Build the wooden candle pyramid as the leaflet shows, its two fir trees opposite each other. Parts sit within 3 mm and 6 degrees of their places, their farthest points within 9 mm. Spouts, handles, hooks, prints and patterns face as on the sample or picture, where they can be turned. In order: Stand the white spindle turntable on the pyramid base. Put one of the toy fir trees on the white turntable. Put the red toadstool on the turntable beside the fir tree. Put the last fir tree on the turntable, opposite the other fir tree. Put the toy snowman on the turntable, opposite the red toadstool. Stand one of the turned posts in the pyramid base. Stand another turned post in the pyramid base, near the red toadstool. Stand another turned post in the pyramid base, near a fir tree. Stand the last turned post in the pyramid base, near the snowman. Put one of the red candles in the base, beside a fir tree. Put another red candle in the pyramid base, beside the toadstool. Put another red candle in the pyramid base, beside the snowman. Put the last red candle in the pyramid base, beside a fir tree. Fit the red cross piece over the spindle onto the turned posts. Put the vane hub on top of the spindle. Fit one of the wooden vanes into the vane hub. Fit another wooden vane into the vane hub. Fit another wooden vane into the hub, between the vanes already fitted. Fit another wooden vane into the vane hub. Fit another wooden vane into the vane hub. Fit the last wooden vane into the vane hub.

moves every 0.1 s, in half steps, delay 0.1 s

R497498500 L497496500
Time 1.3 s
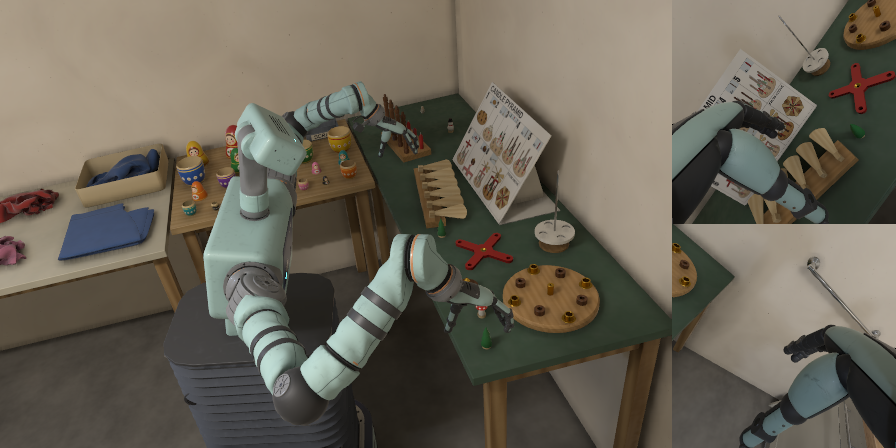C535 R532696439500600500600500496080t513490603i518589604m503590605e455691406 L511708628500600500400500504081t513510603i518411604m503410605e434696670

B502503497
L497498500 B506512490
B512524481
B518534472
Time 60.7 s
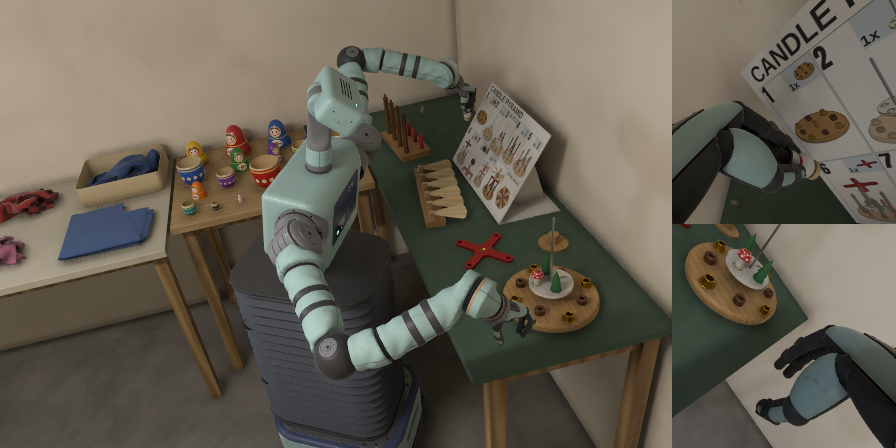C535 R554738470500600500591500541035t512515604i518563606m504563605e465716449 L575721704501599511422507437008t513473604i518452606m503454605e484662696

L516476393497532500500
L516478393498532501500
L517480392498534501500e535516507
L517484392497532500500e543522508
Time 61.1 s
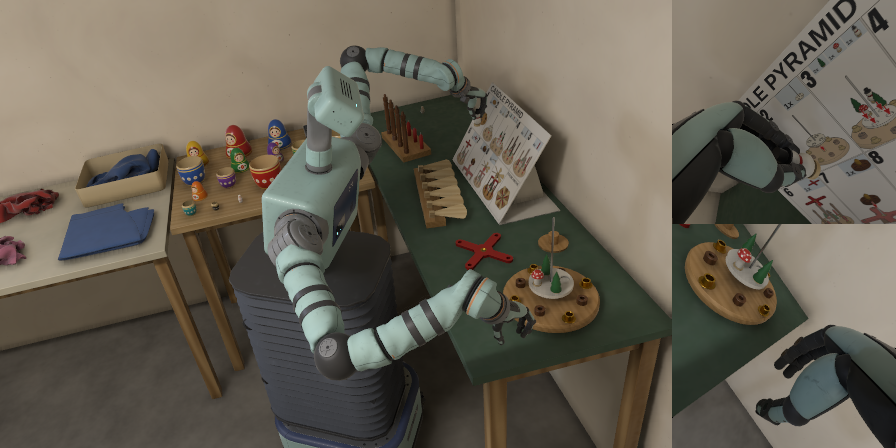C535 R554738470500600500591500541035t512515604i518563606m504563605e465716449 L579716680503599510410507458008t513473604i518452606m503454605e489663697

L518488394497532500500
L518490394500532500500
L518494394500532500500
L518498394497532500500
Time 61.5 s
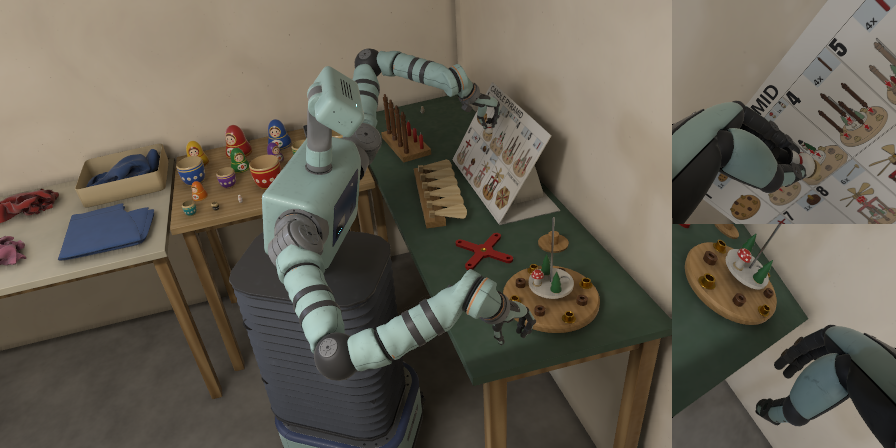C535 R554738470500600500591500541035t512515604i518563606m504563605e465716449 L584715657505599510402507480008t513473604i518452606m503454605e501668697

L518498394497532500500
L518500394499532498500
L520502395499532498500
L518506397500532500500
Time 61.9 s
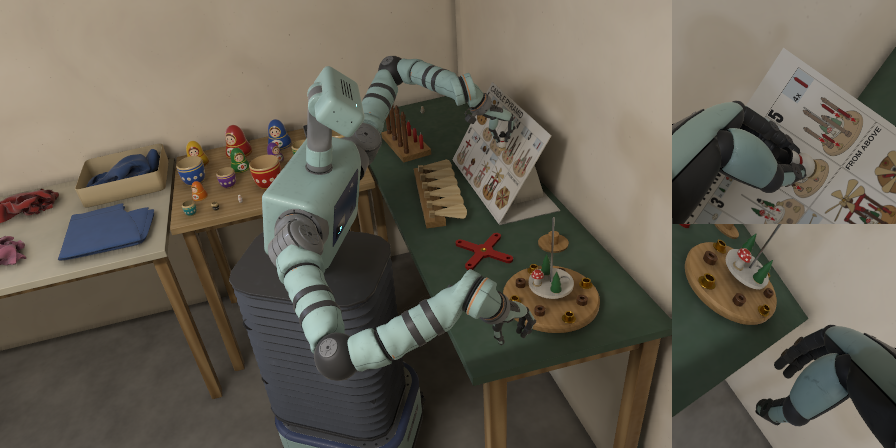C535 R554738470500600500591500541035t512515604i518563606m504563605e465716449 L588715636507599508400507501008t513473604i518452606m503454605e515674695

L517508395500532500500e586542457
Re505508503 L518510397497532500500
L518510397499532498500i499510496m500501500
L517516398499534498500
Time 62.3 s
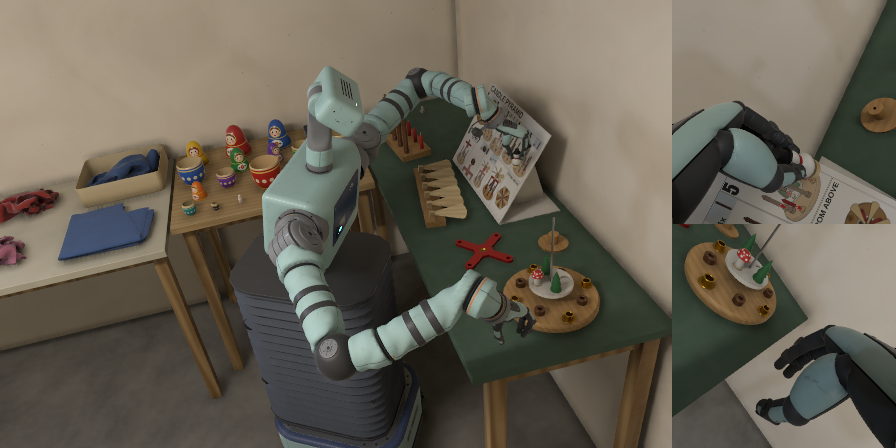C535 R554738470500600500591500541035t512515604i518563606m504563605e466717449 L593718610508600506404506528008t513473604i518452606m503454605e538686683

L517516395499536498500
L517518398499534498500
L515518399499534498500
L514522398497536500500
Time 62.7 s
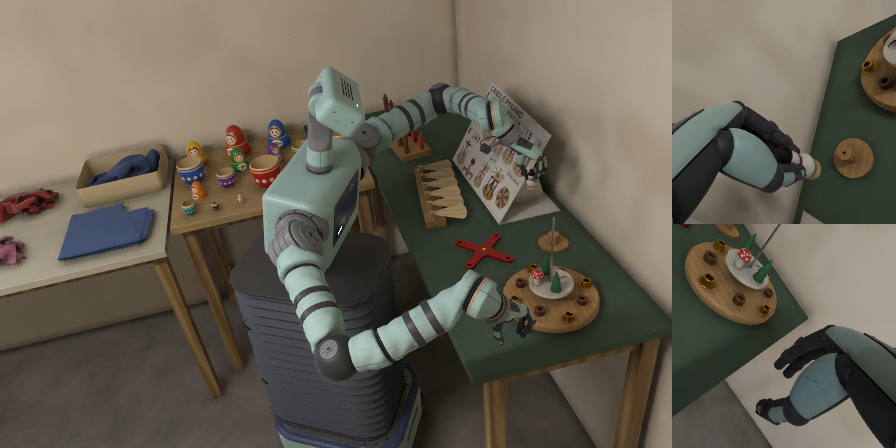C535 R555738470500600500591500541035t512515604i518563606m504563605e465717449 L597722590509599504413506549008t513473604i518453606m503454605e548692672

L515524399498538501500
L513526400499538498500
L512528402499540498500
L509530401499542498500
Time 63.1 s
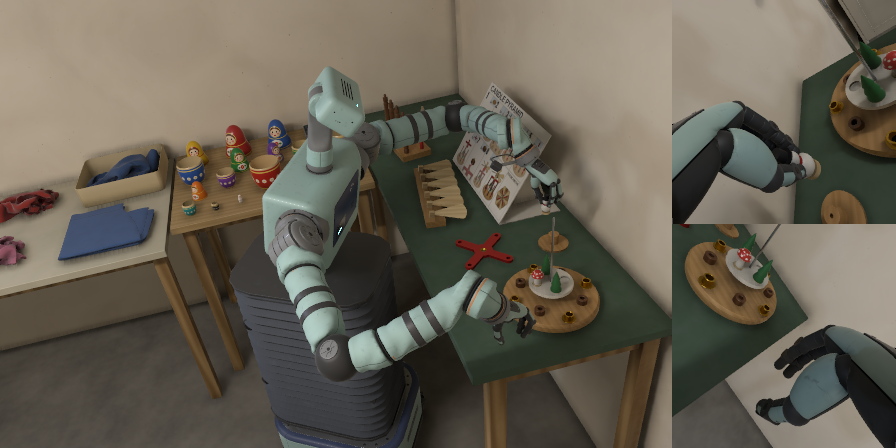C535 R554738470500600500591500541035t512515604i518563606m504563605e465717449 L601729564509600501434505575008t513473604i518453606m503454605e558702651

L509532401499544498500
L506538404499542498500
L503542407499536498500
L499546415497528497500
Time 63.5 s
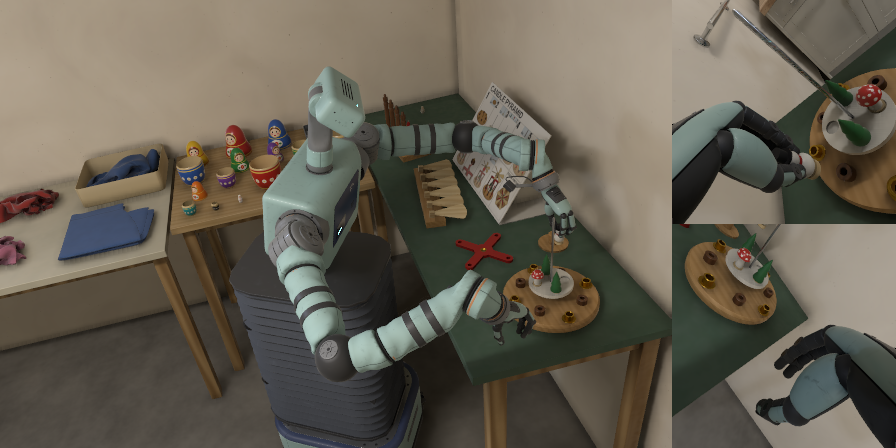C535 R554738470500600500591500541035t512515604i518563606m504563605e465717449 L602737542509600498460505591008t513473604i518453606m503454605e560709630

L495546429496518498500
L495538450497508500500
L495528473499502498500
L498514491
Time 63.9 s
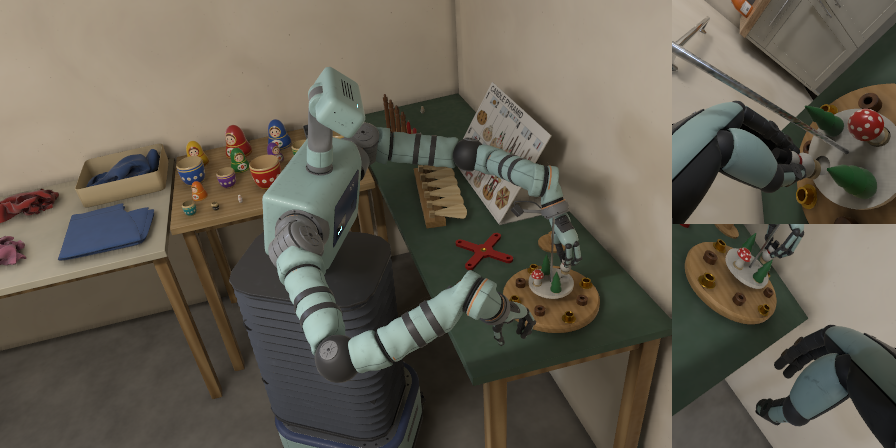C535 R554738470500600501591500541035t512515604i518563606m504563605e465717449 L601745530508600496468506595008t513473604i518453606m503454605e559713620

L498502501
hold
hold
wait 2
L499496506
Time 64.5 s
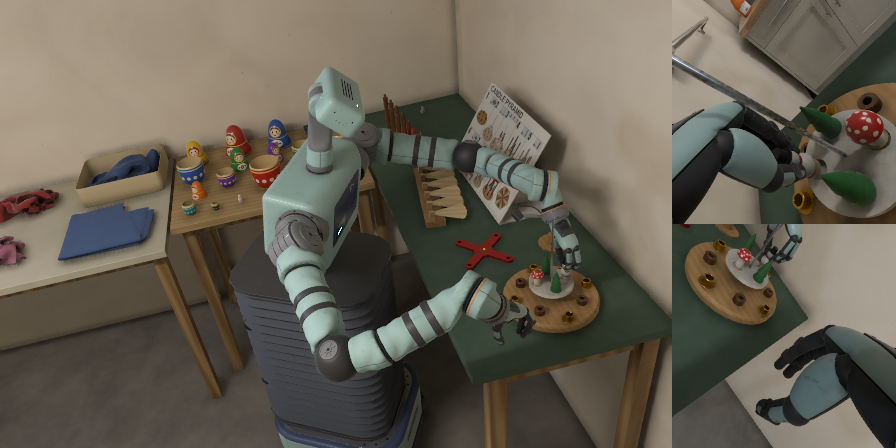C535 R554738470500600501591500541035t512515604i518563606m504563605e465717449 L601747529509600496468507594008t513473604i518453606m503454605e558714619

hold
L499496506
hold
hold
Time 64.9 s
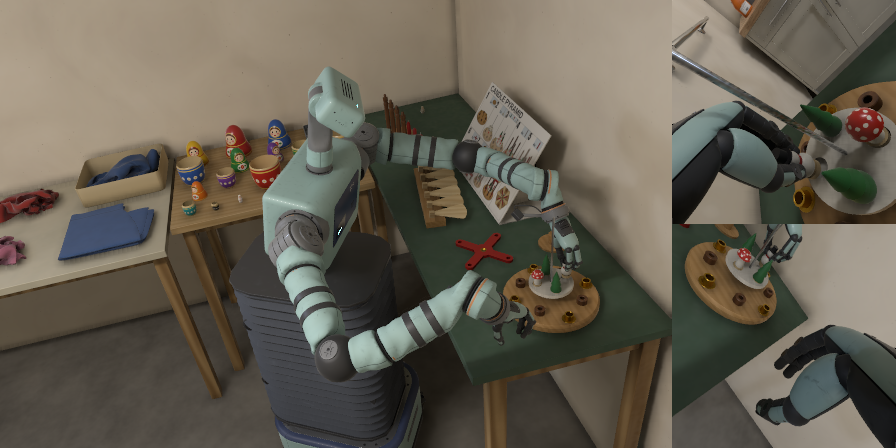C535 R554738470500600501591500541035t512515604i518563606m504563605e465717449 L601747530509600496468507594008t513473604i518453606m503454605e558714619

L496500501498500504500
L493504498497500505500
L494506499
L497504503498500501500
